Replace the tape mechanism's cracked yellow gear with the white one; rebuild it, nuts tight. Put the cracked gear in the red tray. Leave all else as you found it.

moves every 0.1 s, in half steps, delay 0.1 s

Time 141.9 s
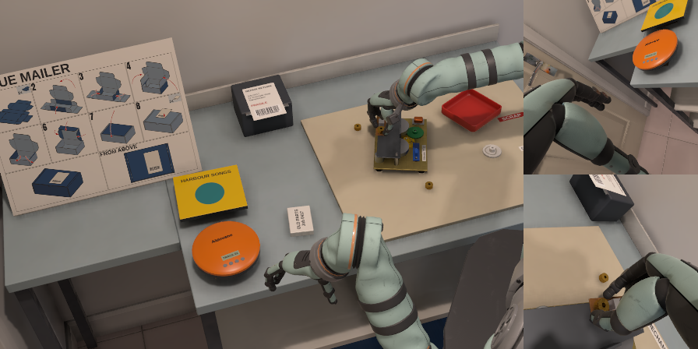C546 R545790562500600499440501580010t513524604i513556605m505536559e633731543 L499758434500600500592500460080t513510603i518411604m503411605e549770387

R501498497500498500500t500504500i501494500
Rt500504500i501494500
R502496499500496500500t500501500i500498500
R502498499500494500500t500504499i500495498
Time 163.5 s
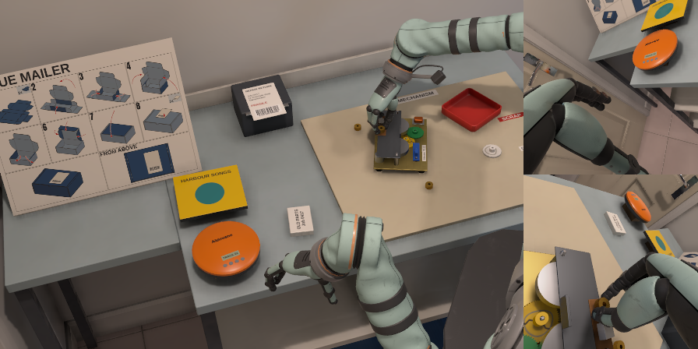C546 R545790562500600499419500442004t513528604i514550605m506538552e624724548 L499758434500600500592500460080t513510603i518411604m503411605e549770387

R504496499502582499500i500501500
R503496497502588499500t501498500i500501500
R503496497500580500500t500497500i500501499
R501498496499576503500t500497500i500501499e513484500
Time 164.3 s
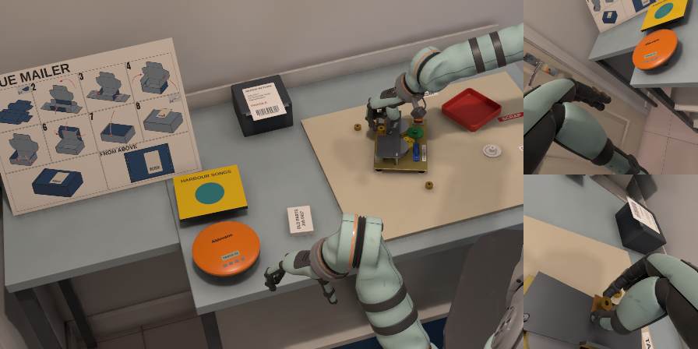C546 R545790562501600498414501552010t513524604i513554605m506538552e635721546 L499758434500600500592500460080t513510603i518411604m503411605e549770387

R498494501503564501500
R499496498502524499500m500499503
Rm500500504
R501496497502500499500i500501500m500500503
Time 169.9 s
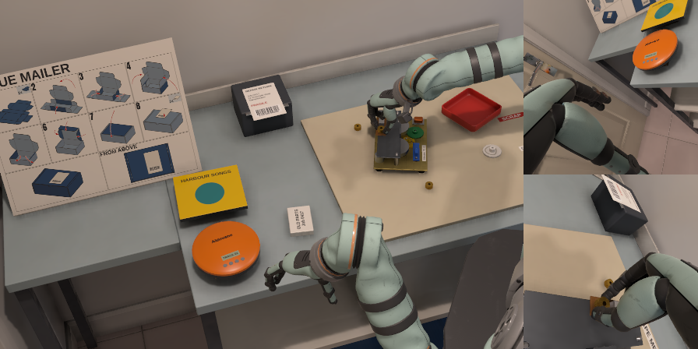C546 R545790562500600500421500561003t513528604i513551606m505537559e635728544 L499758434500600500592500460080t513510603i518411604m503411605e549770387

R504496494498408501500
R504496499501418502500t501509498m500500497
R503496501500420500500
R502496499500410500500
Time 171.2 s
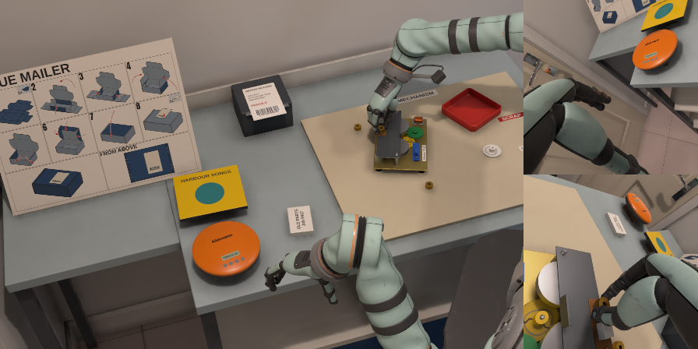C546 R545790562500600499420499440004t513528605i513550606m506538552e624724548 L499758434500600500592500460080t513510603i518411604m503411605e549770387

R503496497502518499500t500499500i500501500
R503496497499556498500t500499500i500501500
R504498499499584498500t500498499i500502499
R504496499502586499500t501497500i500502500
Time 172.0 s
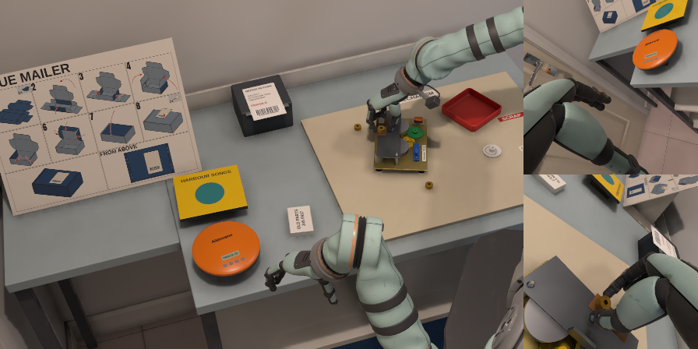C546 R546790561501600499401501517011t513523605i513556605m506538552e633714549 L499758434500600500592500460080t513510603i518411604m503411605e549770387

R499494504503594501500i500499501m500499504
R501494502503592501500m500500505
R500494500503556501500t500501500m500500505
R500494500502518499500m500500502
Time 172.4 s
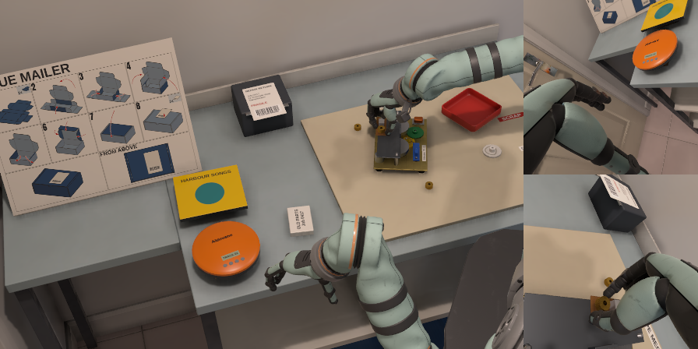C546 R545790562500600499433501574012t513522605i513556606m506537556e634729544 L499758434500600500592500460080t513510603i518411604m503411605e549770387

Rm500498504
R501498497m500499503
Rt499504500i500494500m500500504
Rt500506500i501493500
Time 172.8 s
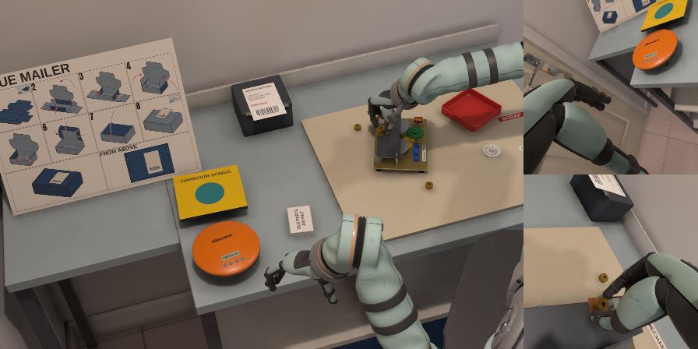C546 R545789562500600499439500580010t513523605i513556606m506536560e633731543 L499758434500600500592500460080t513510603i518411604m503411605e549770387

Rt500506500i501492500
R501496497500498500500t500502499i501494499
Rt500505498i501493497
R501498497500496500500t501509497i502489496m500500497
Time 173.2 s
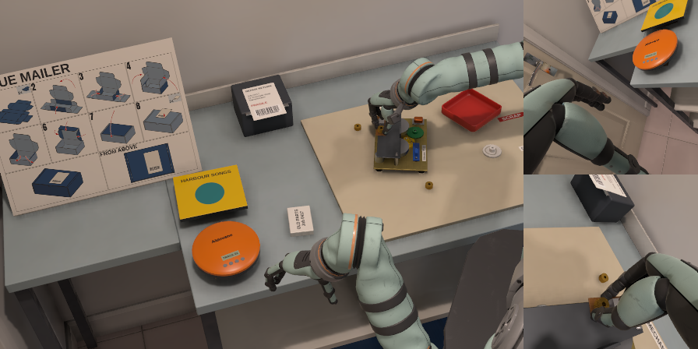C546 R545789562500600499439500579005t513527605i513551607m506537562e633731543 L499758434500600500592500460080t513510603i518411604m503411605e549770387

R501498497500488500500t501512496i502487495
R503496497500470500500
R503496495500450500500m500500497
R503498495500424500500
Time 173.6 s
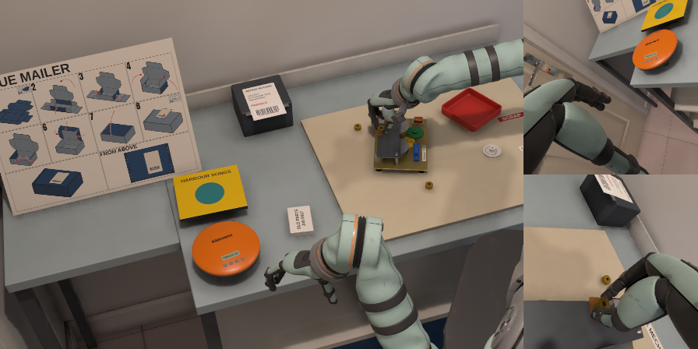C546 R545790562500600499430501571003t513528604i513550606m506537560e634729544 L499758434500600500592500460080t513510603i518411604m503411605e549770387

R504498494498406501500m500500497
R505496496498410501500
R504496501500420500500t502508498m500500497
R503496501500418500500
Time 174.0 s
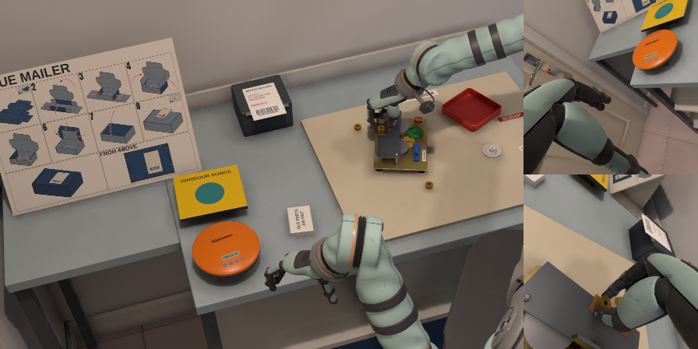C546 R545790562501600499401501517003t512529604i513552606m506537557e634715548 L499758434500600500592500460080t513510603i518411604m503411605e549770387

R501496497499408503500
R501496496499412503500m500501498
R501496496499434503500
R499496496500460500500
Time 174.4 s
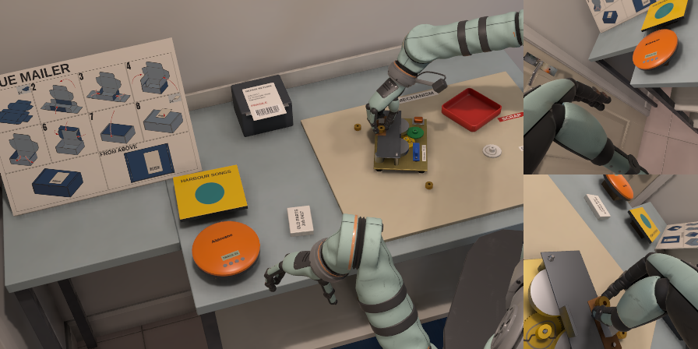C546 R545790562500600500411500455003t513528604i513551606m506537554e628721548 L499758434500600500592500460080t513510603i518411604m503411605e549770387

R501496496500484500500
Rt500510497
R501496497
hold
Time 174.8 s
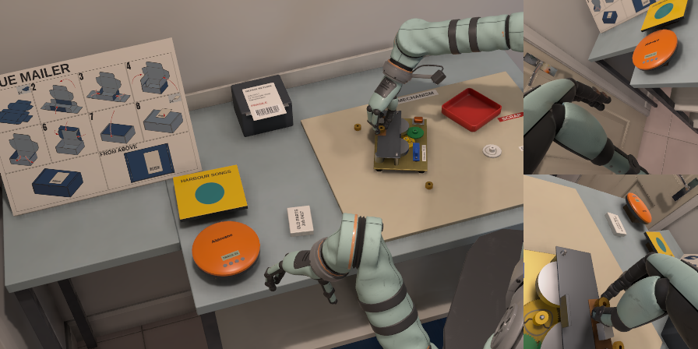C546 R545790562500600500420499440004t513528604i513550606m506538553e624724548 L499758434500600500592500460080t513510603i518411604m503411605e549770387

Rt500505498i501493498
R501496497500504500500t501500500i500499500
R504496499500530500500t500499500i500501500
R504496499501568497500t500499500i500502500
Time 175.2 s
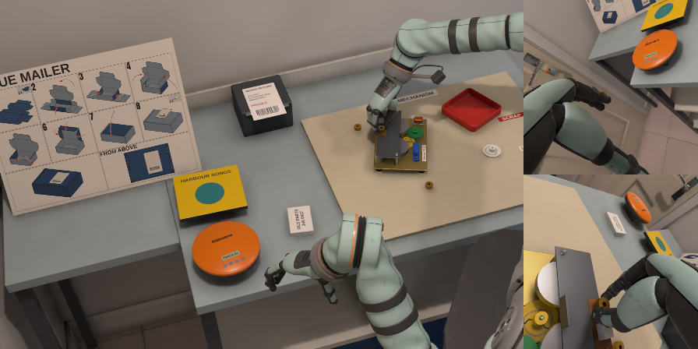C546 R545790562500600499419499441005t513527604i513551606m506538553e624724548 L499758434500600500592500460080t513510603i518411604m503411605e549770387

R504498499501588497500t500498500i500502500
R504496499502586499500t500497500i500502499
R503496495501580502500i499502499e520472502
R499496492499578503500e525526487
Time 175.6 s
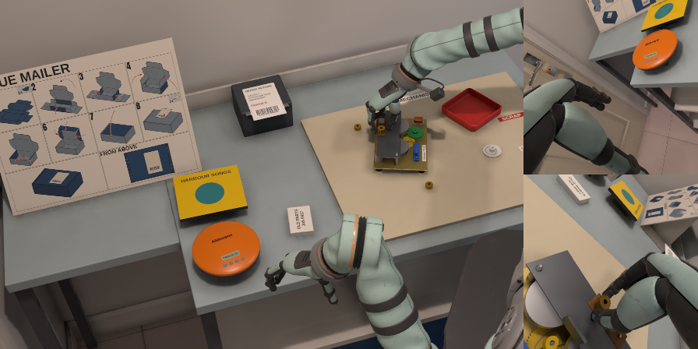C546 R546790562502600500400502494009t513525604i513555606m506538553e632714549 L499758434500600500592500460080t513510603i518411604m503411605e549770387

R498496494501582502500e524564477
R501496502503590501500i500501500m500500502
R499496503503598501500m500499505
R498494501503578501500i500499500m500499504
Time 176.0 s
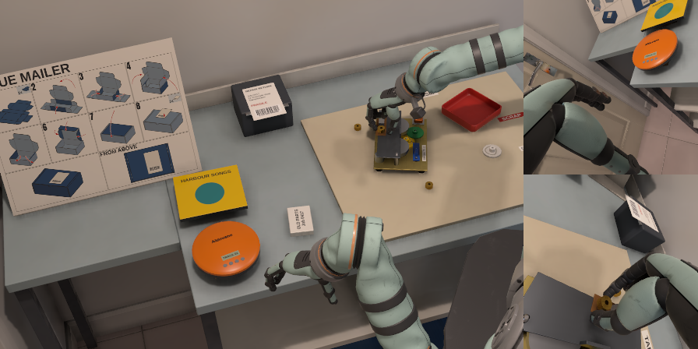C546 R545790562501600499415501553011t513524604i512556605m506538553e636724545 L499758434500600500592500460080t513510603i518411604m503411605e549770387

R498494501503538501500i500499500m499499506
R499496498502510499500
Rm500500504
Rm500500502
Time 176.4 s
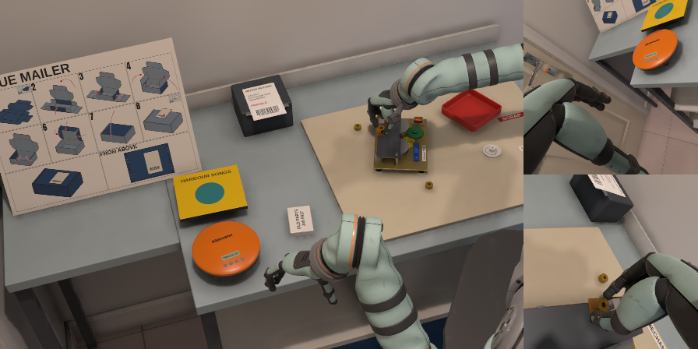C546 R545789562500600500440500580010t513523604i512556605m505536560e633732543 L499758434500600500592500460080t513510603i518411604m503411605e549770387

Rt500505500i501495500m500500502
hold
Rt500505500i501495500
R501496497500498500500t500499500i500495500
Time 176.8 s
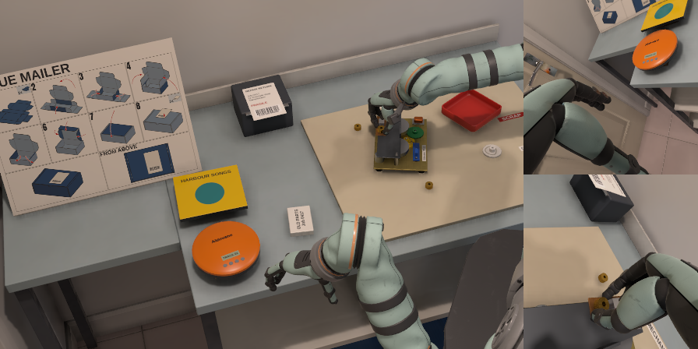C546 R545790562500600500439500580006t513526605i513553605m505536562e633732543 L499758434500600500592500460080t513510603i518411604m503411605e549770387

R501496497500496500500t500503499i500497499
R501498497500494500500t501507498i501494498m500500499
R503498497500482500500t501512496i502490496m500500497
R503496497500462500500
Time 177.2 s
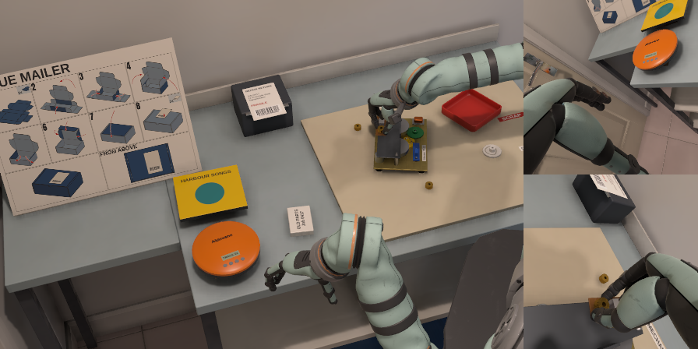C546 R545790562500600500437500578004t513527604i513551605m505536562e633732543 L499758434500600500592500460080t513510603i518411604m503411605e549770387

R503496495500438500500i501489496m500500497
R504498494497416499500m500500497
R504498494498408501500
R504496499501414502500t501508498i502488496m500500497
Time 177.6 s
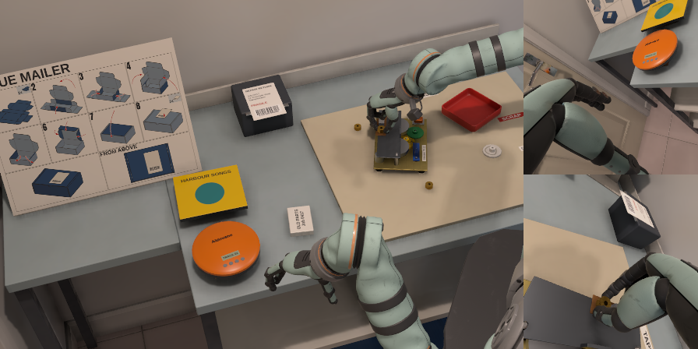C546 R545790562501600499410501543002t513529603i513552605m505537559e636721546 L499758434500600500592500460080t513510603i518411604m503411605e549770387

R503496501500420500500
R502496499500414500500
R501496497498406501500m500500498
R499496496498420501500
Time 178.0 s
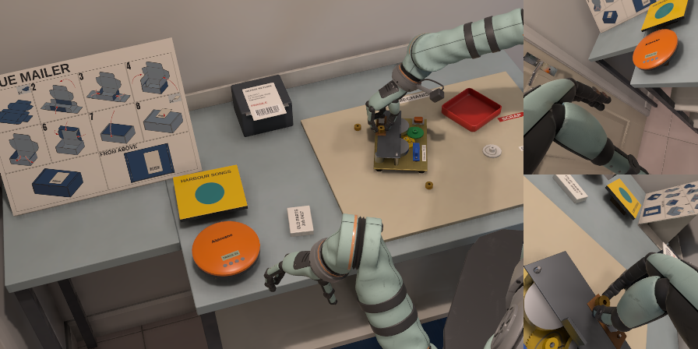C546 R545790562501600501402501480003t513529604i513552605m505537556e631718548 L499758434500600500592500460080t513510603i518411604m503411605e549770387

R499496496499446503500
R501496496500472500500i502488496m500501498
R501496496500490500500
hold
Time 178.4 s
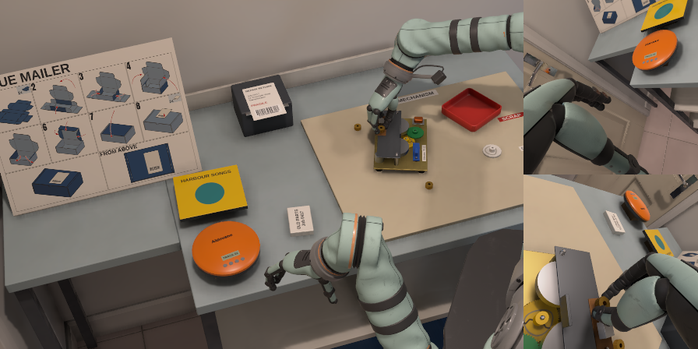C546 R545790562500600500420500440003t513528604i513551605m505537554e624724548 L499758435500600500592500460080t513510603i518411604m503411605e549770387

hold
R501496497500504500500t500508497i502491497
R501496497500514500500t500503499i501497499
R503496497501548497500t500499500i500501500
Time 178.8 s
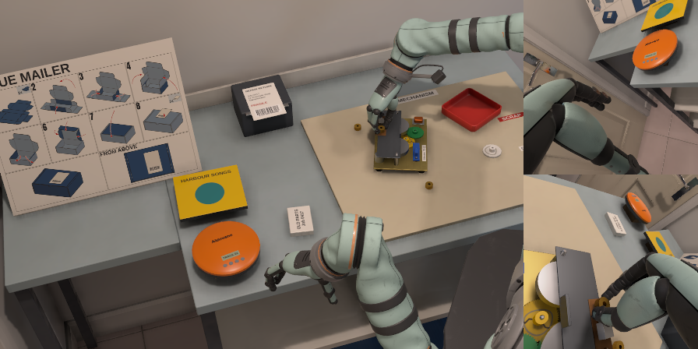C546 R545790562500600499420499440004t513528604i513551605m505538553e624724548 L499758434500600500592500460080t513510603i518411604m503411605e549770387

R504496499501582497500t500499500
R504496499502586499500t500498500i499502500
R503496497501580502500t501497500i500502500
R501498496501576502500e515486499
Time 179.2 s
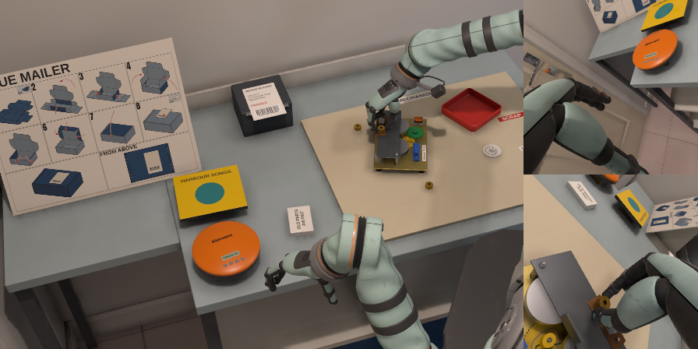C546 R545790562502600500401502486007t513526604i513554605m505538553e631716549 L499758434500600500592500460080t513510603i518411604m503411605e549770387

R498498494500578500500i500500499e524542484 Le504500505
R499496496501584502500
R501494502503594501500t500499500m500499504
R499494503503596501500m500499506
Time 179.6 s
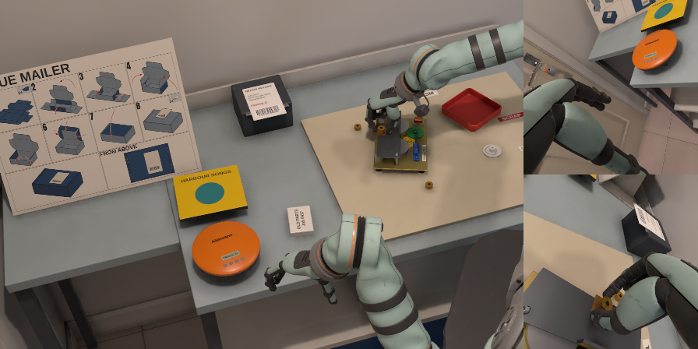C546 R545790561501600499410501544009t514524604i513555605m505538553e635721546 L499759434500600500592500460080t513510603i518411604m503411605e550770387

R498494501503564501500t499499500
Rm500500504
R502496499502504499500m500499503
Ri500500501m500500502
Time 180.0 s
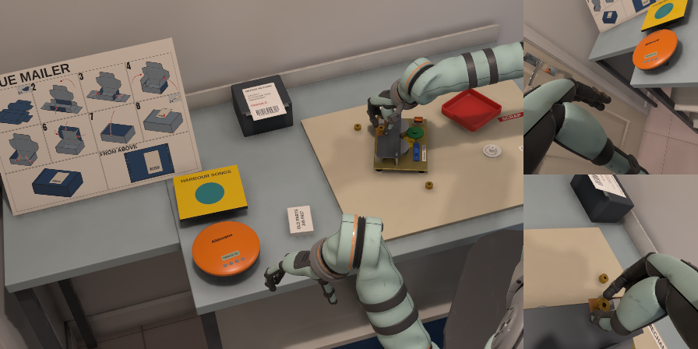C546 R545789562500600499440500580010t513523604i513555605m505536559e633731543 L499758434500600500592500460080t513510603i518411604m503411605e550770387

Rt500502500m500500503
Rt500504500i500497500
Rt500504500i500495500
R501498497500498500500t500504500i500495500
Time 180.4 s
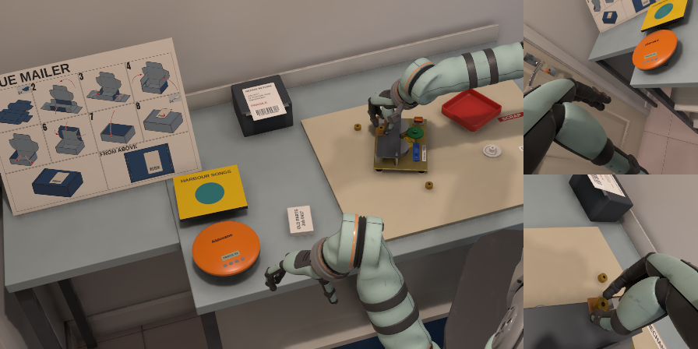C546 R545789562500600500440500580008t513525604i513555605m506536562e633731543 L499758434500600500592500460080t513510603i518411604m503411605e550770387

R501498497500496500500t500499500i500495500
R501496497500496500500t500500499i500497500
R501496497500492500500t500504499i501495499m500500499
R503498497500474500500t501509498i502491497m500500498
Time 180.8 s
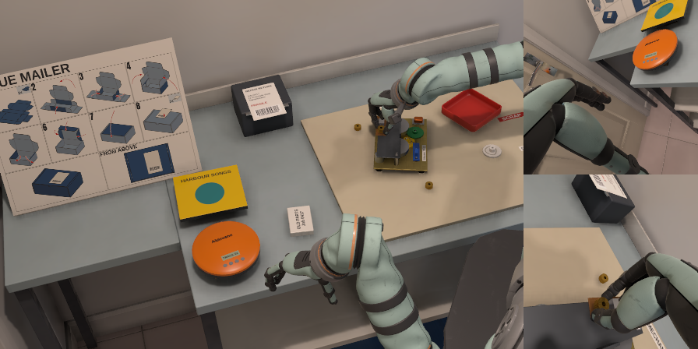C546 R545789562500600500438500578006t513525604i513551606m506536562e633731543 L499758434500600500592500460080t513510603i518411604m503411605e550770387

R503498497500454500500t501511497i502489495m500500497
R503498495499430498500m500500497
R504498492497408499500m500500497
R505496496498408501500t501508498i502489497m500500497
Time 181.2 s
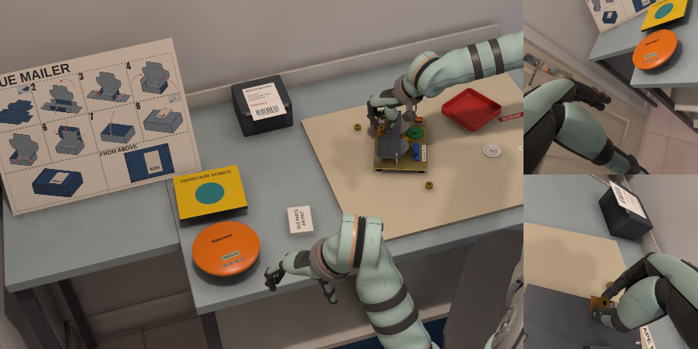C546 R545790562501600500415501553003t513528604i513551605m506536560e635723546 L499758434500600500592500460080t513510603i518411604m503411605e550770387

R504494501501418502500t501506499
R503496501501420502500m500500497
R499496498498410501500
R501494496498408501500i502487496m500500497
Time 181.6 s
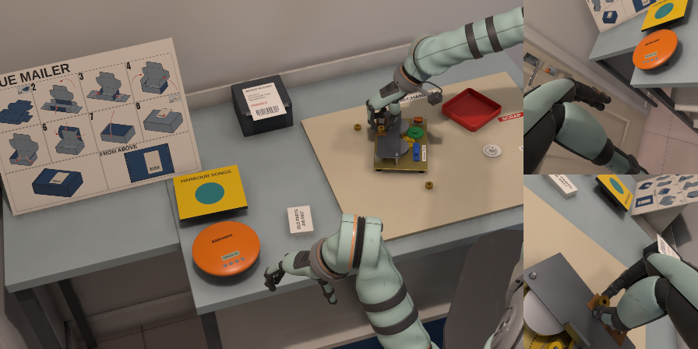C546 R545790562501600500400501491003t513529604i513552606m506536557e632715549 L499758434500600500592500460080t513510603i518411604m503411605e550770387

R501496496499428503500
R499496496499456503500
R501496496500480500500t501508498m500501499
hold
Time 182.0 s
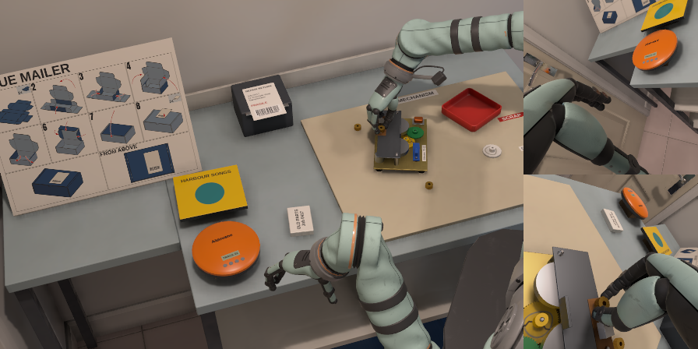C546 R545790562500600499419499442003t513528604i514551606m506536554e625723548 L499758435500600500592500460080t513510603i518411604m503411605e550770387

hold
hold
R502496499500504500500t501506498i500494498
R502496499500514500500t500501500i500499500
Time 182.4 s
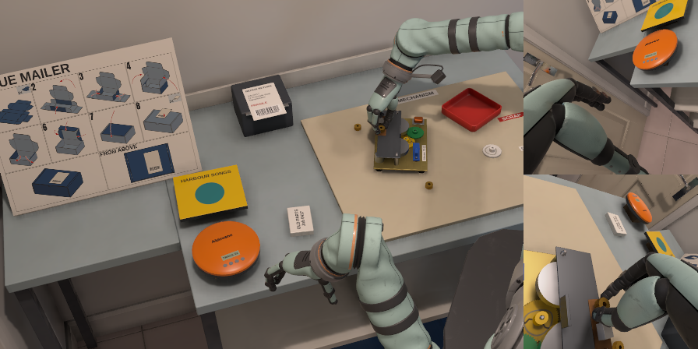C546 R545790562500600500420500440004t512528605i514550605m506537553e624724548 L499758434500600500592500460080t513510603i518411604m503411605e550770387

R504496499500548500500t500499500i500501500
R504498499502582499500t500498500i500501500
R504498499502588499500t500497500i500501500
R503496497500582500500t500497500i500501499e519456506
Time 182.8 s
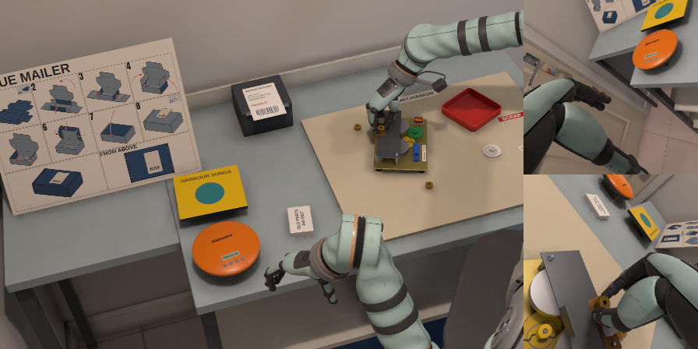C546 R545790562501600500404501471006t512527605i514553606m506537553e630719548 L499758434500600500592500460080t513510603i518411604m503411605e550770387

R500496494498578501500t500497500i500501499e521498495
R497498492501580502500e527550480
R499496498503586501500e519572475
R501494502503594501500m500499503
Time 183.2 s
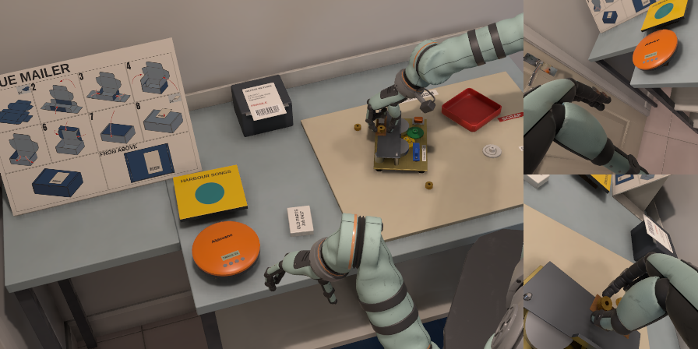C546 R545790561501600499405502531010t512523605i514555605m506537553e635719547 L499758434500600500592500460080t513510603i518411604m503411605e549770387

R499494503503592501500m500499506
R498494501503560501500
Ri499500500m500500505
Rm500500502
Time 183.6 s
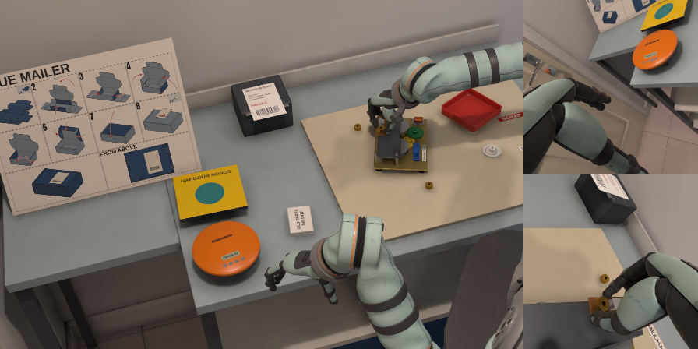C546 R545789562500600499439500579010t512523604i514555605m506536558e633732543 L499758434500600500592500460080t513510603i518411604m503411605e550770387

Rm500500502
Rt501503500i500498500m499500502
Rt500505500i500495500
hold
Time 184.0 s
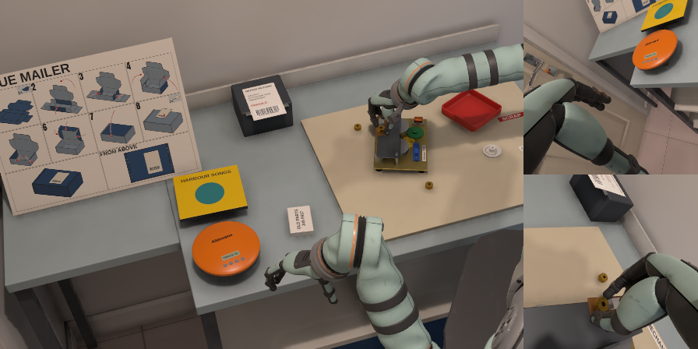C546 R545789562500600500440500580010t512523604i513555605m506536561e633732543 L499758434500600500592500460080t513510603i518411604m503411605e550770387

Rt500505500i500495500
R501496497500498500500t501500500i501495500
R501496497500494500500t501504499i501497499
R501498497500490500500t501508497i501493497m500500499
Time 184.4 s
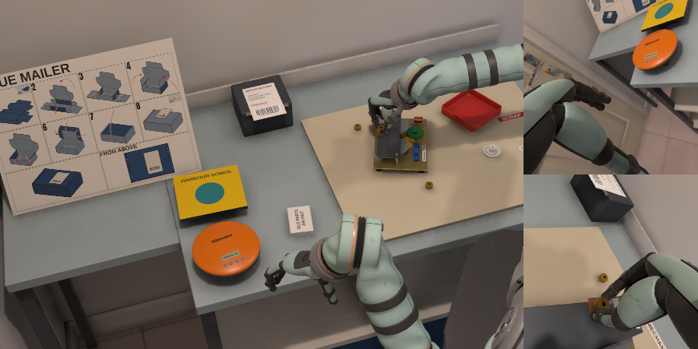C546 R545789562500600500439500579005t512526605i513551606m505536562e633732543 L499758434500600500592500460080t513510603i518411604m503411605e550770387

R503498497500472500500t501512496i501490496m501500497
R503496495500452500500
R503496495500428500500m500500497
R504498494497408499500i502489496m500500497
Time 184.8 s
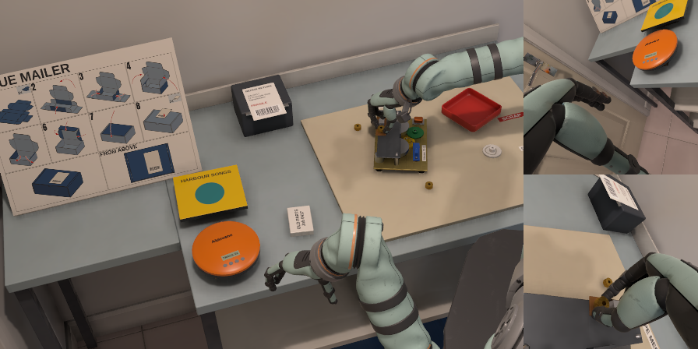C546 R545790562500600500424500564003t513528604i513551605m506536560e635728544 L499758434500600500592500460080t513510603i518411604m503411605e550770387

R503496497498410501500
R502494499501420502500t501507498i502488496m500500497
R502494499500418500500
R501494497500408500500
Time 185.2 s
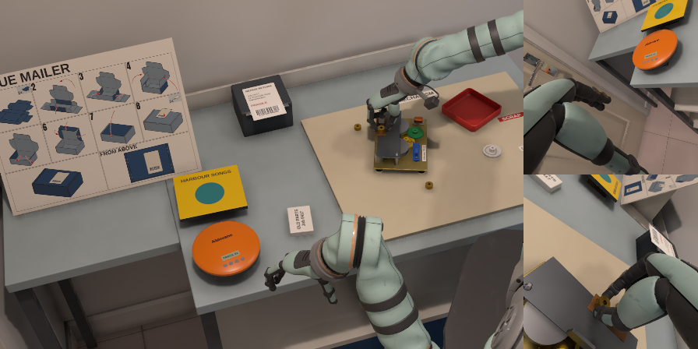C546 R545790562501600500400501505002t513529604i513552605m506536557e633715549 L499758434500600500592500460080t513510603i518411604m503411605e550770387

R501494496499410503500t500508498i502488496m500500498
R501494496499432503500
R499494496500458500500
R501494496500482500500m500501499
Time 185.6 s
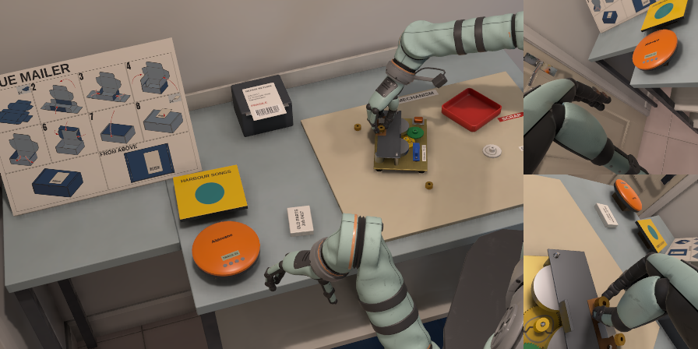C546 R545789562500600499415500447003t513528604i513551605m506537554e626723548 L499758434500600500592500460080t513510603i518411604m503411605e550770387

hold
hold
hold
R501494497502502499500t501506498i501494498
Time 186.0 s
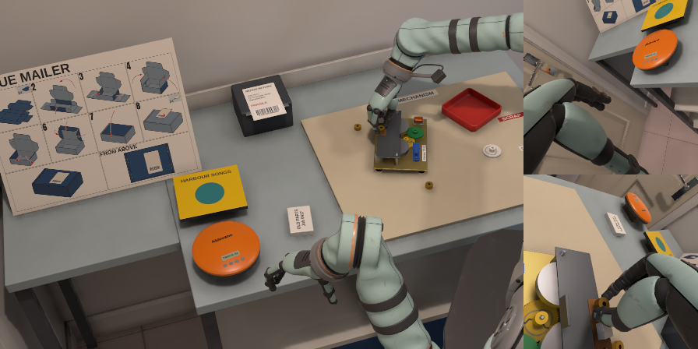C546 R545789562500600499420499440004t512528604i513551605m506537553e624724548 L499758434500600500592500460080t513510603i518411604m503411605e550770387

R501496497502512499500t500501500i500499500
R503496497500548500500t500499500i500501500
R504496499500582500500t500498500i500502500
R504498499502588499500t500498500i500502500
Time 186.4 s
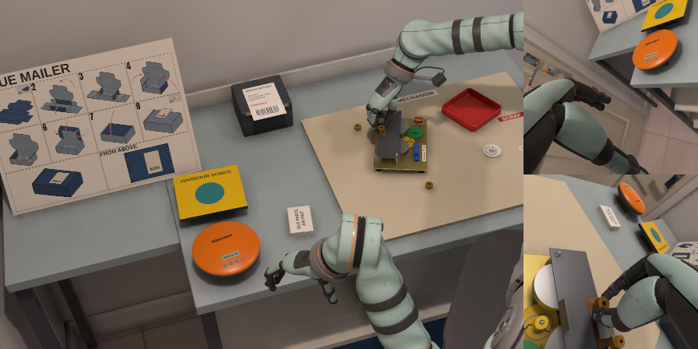C546 R545789562501600500411500454005t512527605i513552605m506537553e628722548 L499758434500600500592500460080t513510603i518411604m503411605e550770387

R503498497500582500500t500497500i500502500
R500498494498578501500e518488498
R498496494501580502500i500500499e524544484
R499496498503586501500m500500501
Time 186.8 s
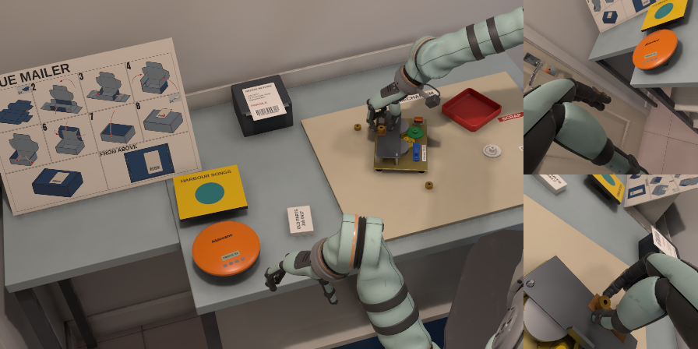C546 R545790562501600499401502516009t512524605i513555606m506537553e633715549 L499758434500600500592500460080t513510603i518411604m503411605e550770387

R501494502503594501500m500499504
R499494503503594501500t501499500m500499506
R498494501503560501500i500500501m500500503
Rm500500502
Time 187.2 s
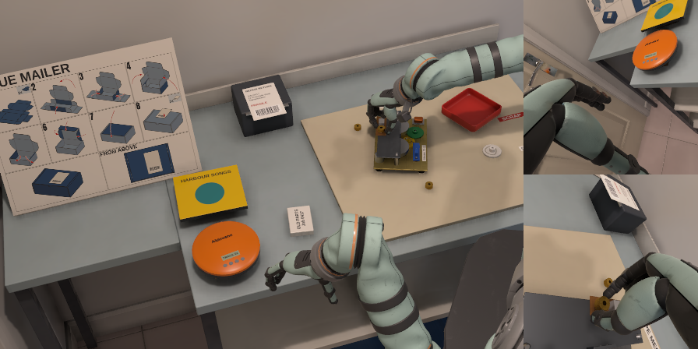C546 R545789562500600499433501574009t512524604i513555605m506536557e634729544 L499758434500600500592500460080t513510603i518411604m503411605e550770388

Rm500500502
hold
hold
Rm500500502
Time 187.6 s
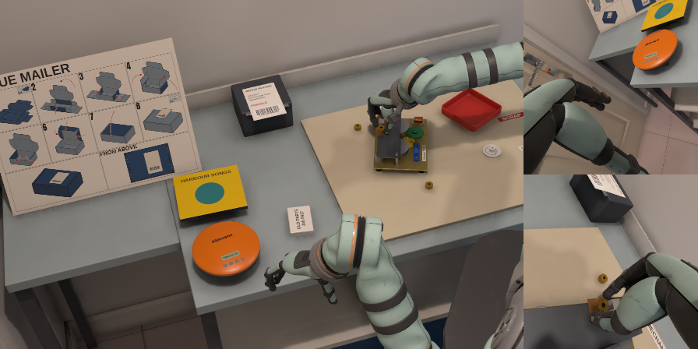C546 R545789562500600500439500580010t513523604i513555606m506536559e633731543 L499758434500600500592500460080t513510603i518411604m503411605e550770388

Rt500505500i500494500m500500503
R501498497
Rt500505500i501493500
R503496497500498500500t500501500
